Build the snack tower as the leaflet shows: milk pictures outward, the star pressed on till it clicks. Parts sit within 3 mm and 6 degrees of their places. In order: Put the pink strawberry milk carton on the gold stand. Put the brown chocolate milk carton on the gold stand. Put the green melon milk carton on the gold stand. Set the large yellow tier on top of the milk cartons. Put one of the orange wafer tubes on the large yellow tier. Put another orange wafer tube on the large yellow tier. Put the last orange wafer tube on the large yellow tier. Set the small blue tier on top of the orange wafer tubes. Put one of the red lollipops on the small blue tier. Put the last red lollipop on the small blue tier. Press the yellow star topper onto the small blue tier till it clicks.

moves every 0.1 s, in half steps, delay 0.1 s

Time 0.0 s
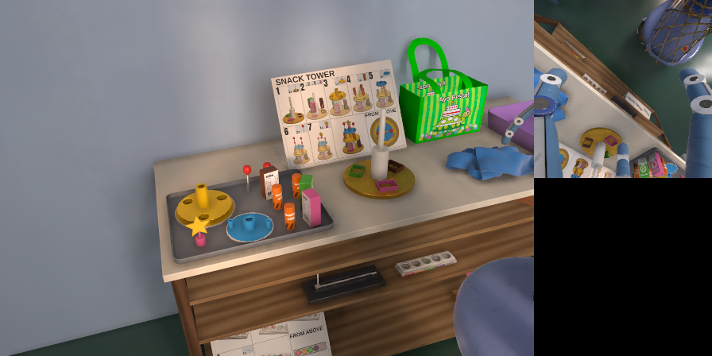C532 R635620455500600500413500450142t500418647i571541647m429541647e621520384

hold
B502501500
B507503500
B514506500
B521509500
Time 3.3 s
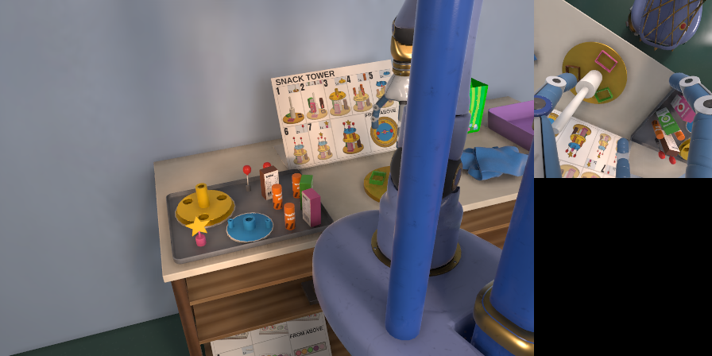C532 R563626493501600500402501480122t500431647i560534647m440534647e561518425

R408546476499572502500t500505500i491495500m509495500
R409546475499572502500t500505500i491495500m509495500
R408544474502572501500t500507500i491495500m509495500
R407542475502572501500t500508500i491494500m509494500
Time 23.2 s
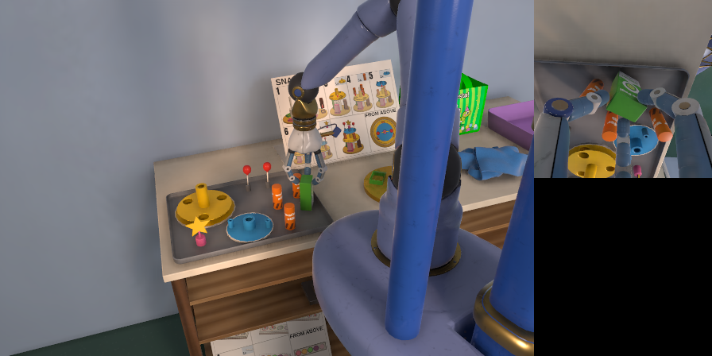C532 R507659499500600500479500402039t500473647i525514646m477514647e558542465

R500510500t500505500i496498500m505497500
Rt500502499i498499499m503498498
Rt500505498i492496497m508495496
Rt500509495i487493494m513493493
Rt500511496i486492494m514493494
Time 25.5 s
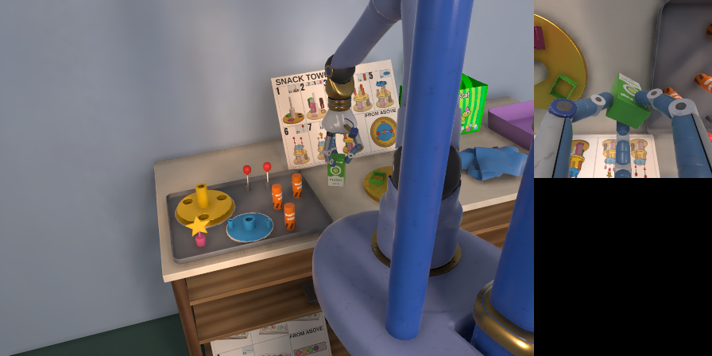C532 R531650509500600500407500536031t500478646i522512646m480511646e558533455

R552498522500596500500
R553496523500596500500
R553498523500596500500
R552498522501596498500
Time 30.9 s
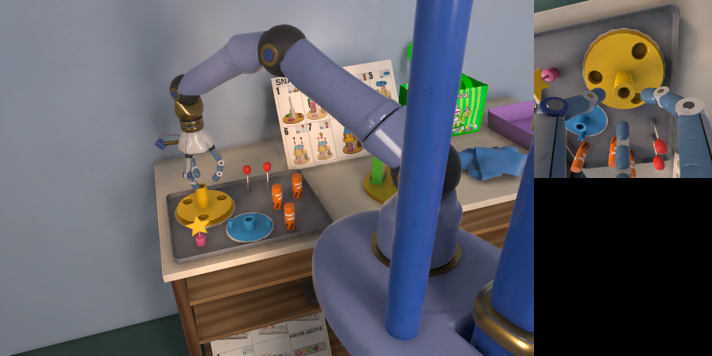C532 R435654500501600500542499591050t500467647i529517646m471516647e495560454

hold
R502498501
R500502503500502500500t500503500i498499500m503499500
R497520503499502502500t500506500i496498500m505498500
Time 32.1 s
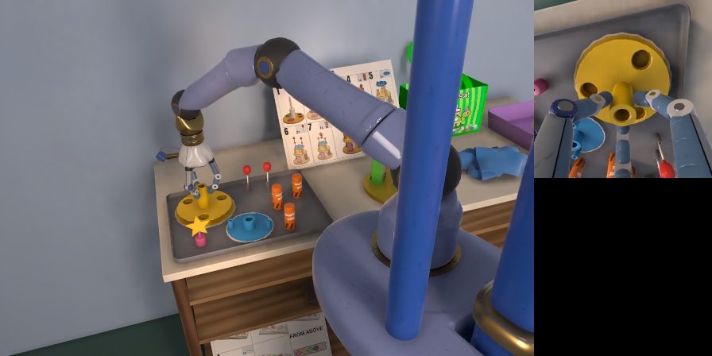C532 R434664500500600500543500590030t500476647i520512646m481511647e493566456

Ri496498500
Rt500506498i494497497m507496497
Rt500510496i489494494m514492494
Rm513493495
R500494500t500511496i488493494m513492494
R500472500500502500500i489493494
R503442500
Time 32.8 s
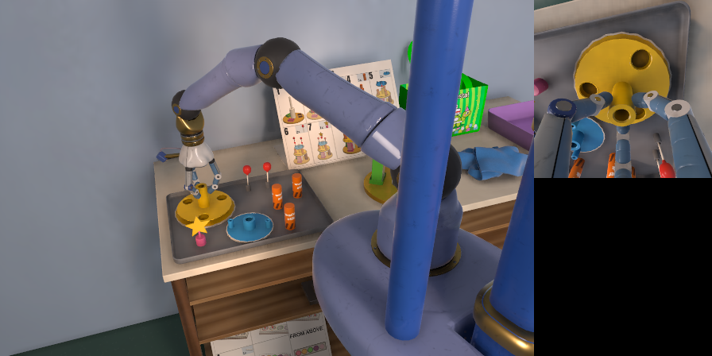C532 R434664501500600500543500590027t500477646i518511646m483510646e493566456

R511410499500508500500t500510496
R520386501500514500500t500511496i488492494
R533376501500518500500t500513495i486491493m515490492e541432485
R549380504500522500500t500514494i484490491m517489491
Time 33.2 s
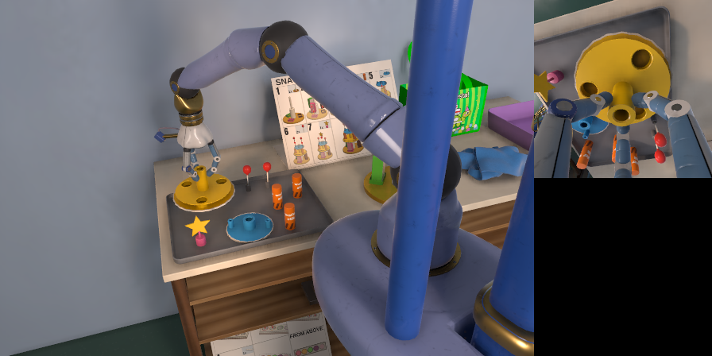C532 R436647501500600501548500588026t500477646i518510646m483510646e497557453

R569390505498524499500t500515493m518489490
R586404506498524499500i483490491
R601422506498524499500m517489491
R613438507498526499500
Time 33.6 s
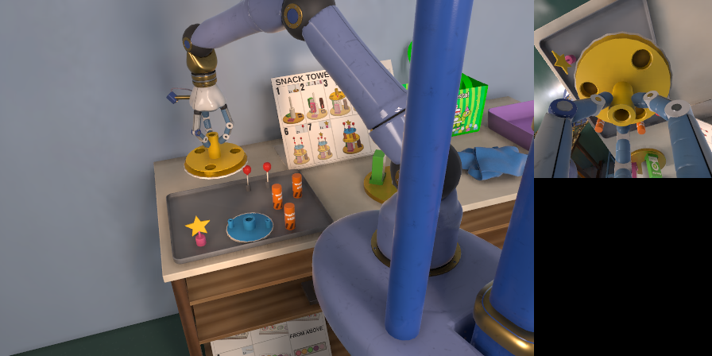C532 R450623501499600501562500578026t500477646i518510646m483510646e509541448

R621454507498526499500
R626468508498526499500
R629478507498524499500
R630484508500524497500
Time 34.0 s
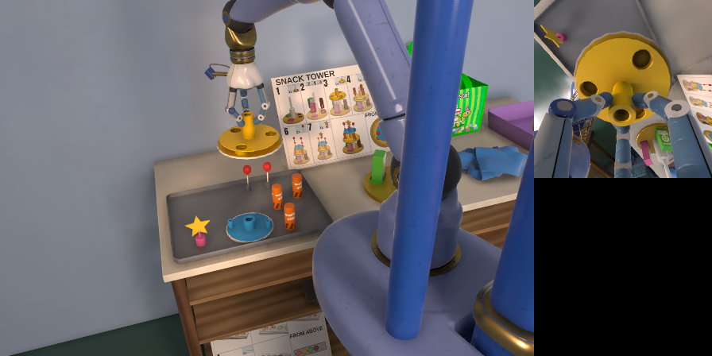C532 R475613503499600501575500566026t500477646i517511646m483510646e524529441

R630486508500524497500i484488491m517488490
R630486508498526499500
R630486511498526499500
R629484513498524499500
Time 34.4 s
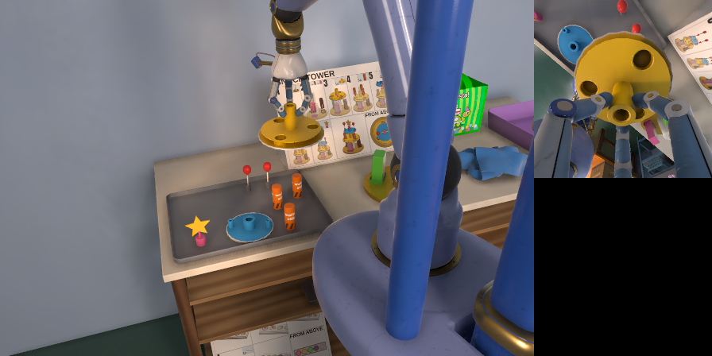C532 R502610505499600501586500551026t500477646i517511646m483509646e535522434

R628482514498524499500
R628482514500524497500
R627480516500524497500
R625476517500524500500
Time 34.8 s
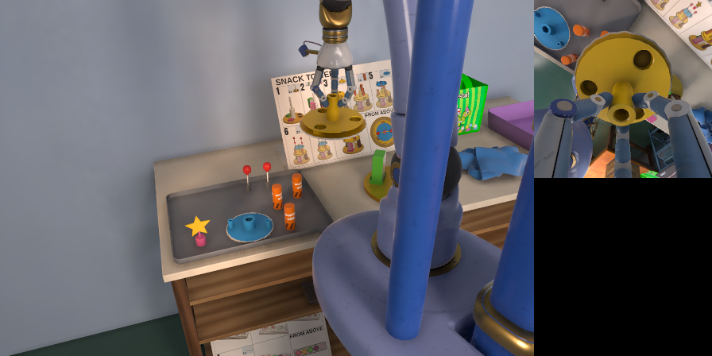C532 R530607508499600500594500535026t500477646i517511646m483509646e543520431

R624474522500524500500
R623474523500524497500
R622482525500520497500
R616492523501514498500
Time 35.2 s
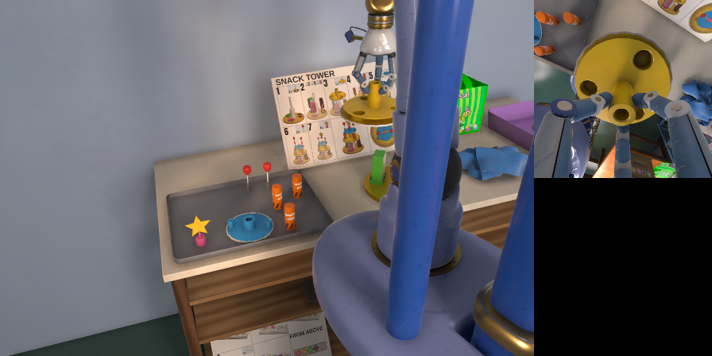C532 R557602512499600500598501518026t500477646i517511646m483509646e548520433

R587508517501508498500i485487491m516489491
R551520511
R522516505
hold
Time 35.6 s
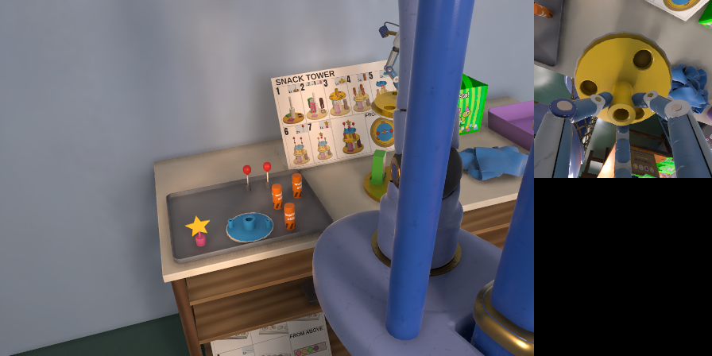C532 R575603516500600500599500511026t500477646i518510646m484509646e552523440

hold
hold
hold
hold
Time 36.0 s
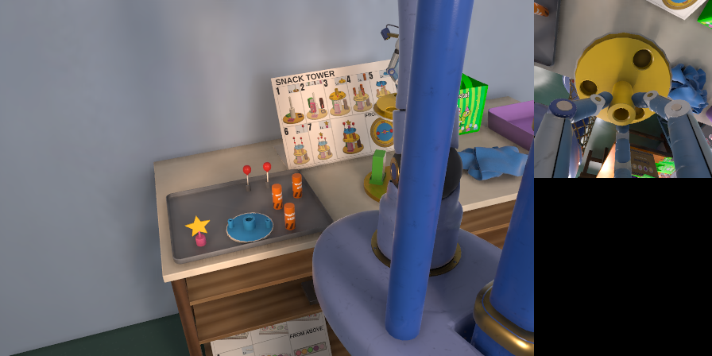C532 R576604516500600501599500511026t500477646i518510646m484509646e552523440

R504502495497498500500
R506504492496496502500
R504504495497496500500
R500506497
R498512499
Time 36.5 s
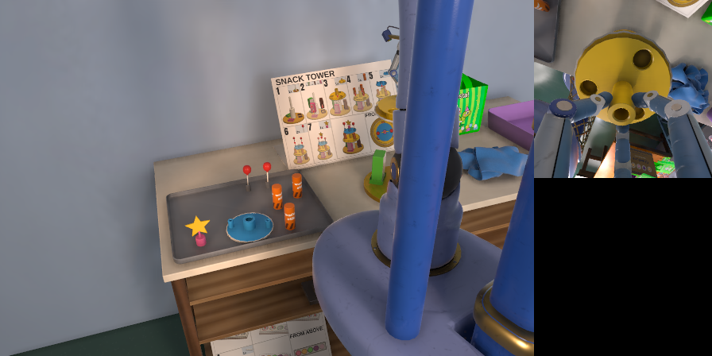C532 R577605515500600499599500513026t500477646i518510646m484509646e553524441

R500518500
R500526500i485486491m515490491
R500536500
R500552500
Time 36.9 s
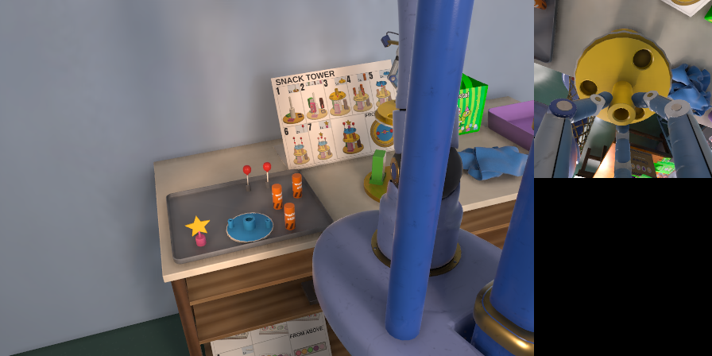C532 R577609515500600498599500513026t500477646i518510646m484509646e553524442

R501566498
R500572500
R500574500
R498568499
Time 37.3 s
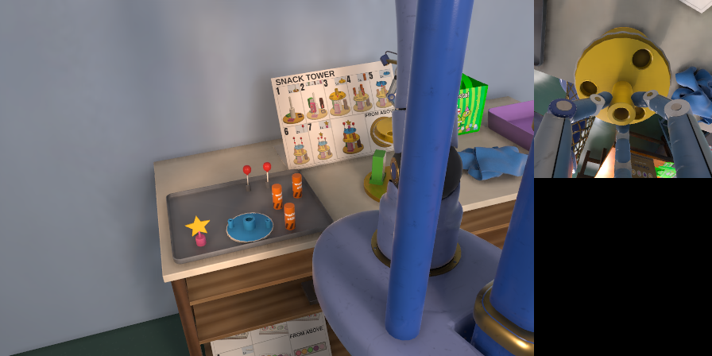C532 R577623515500600498599500513026t500477646i518510646m484509646e553526446

R498560499
R500544500
R500528500
R500514500
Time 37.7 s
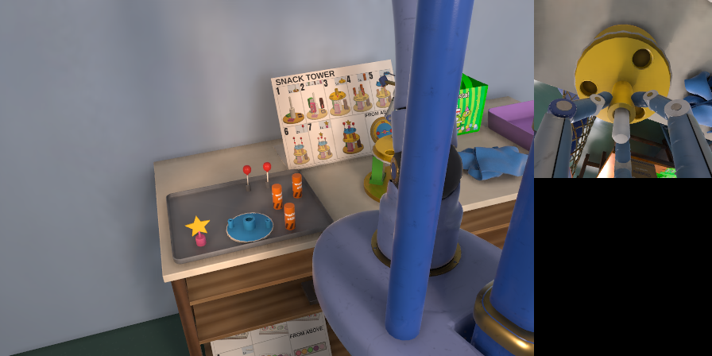C532 R577636515500600498599500513026t500477646i518510646m484509646e553530451

hold
hold
Ri484487490m514489492
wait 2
R500500500t500508497i492493496m507494496
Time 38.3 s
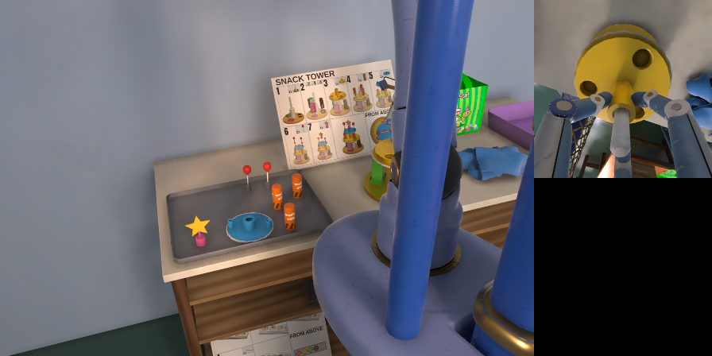C532 R577638515500600499599500513026t500476646i518510646m484509646e553530452

R500500500500502500500t500501500i500500501m501500500
Rt500499500i501500500m499501500e508500499
Rt500499500i501501500m499501500
Rt500498499i502500499m498501499
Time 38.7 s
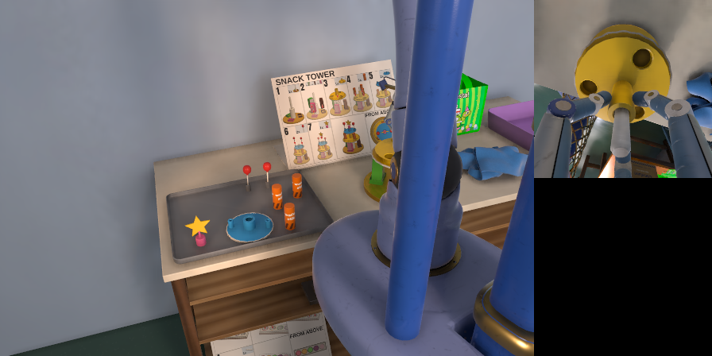C532 R577638515500600499599500512029t500474647i520511647m483510646e554530452

R500496500t500498499i502501499
R500480500t500495500i506503500m493504500
R497460500m493504501
R483452499t500499501i504503501
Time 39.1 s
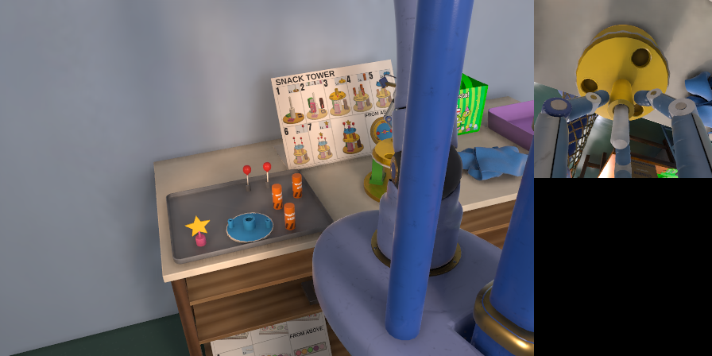C532 R577635515500600499599500512037t500471646i523513646m479512646e554530451

R463456498
R426482496500498500500t500501500
R393512492
R377534492500498500500
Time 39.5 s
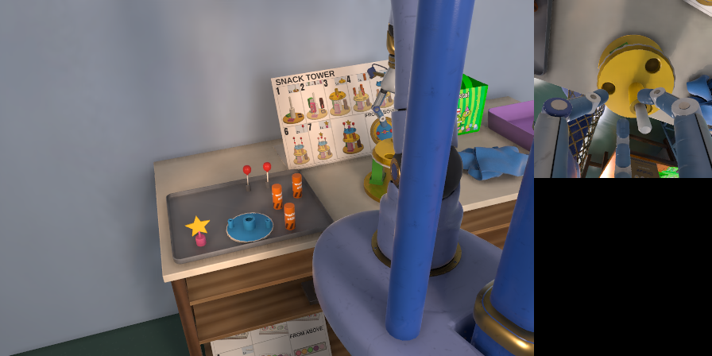C532 R565629515500600499599500513042t500471647i526515647m475514646e550526446

R376542494500498500500
R376548494500496500500
R375552491
R377554492502498501500
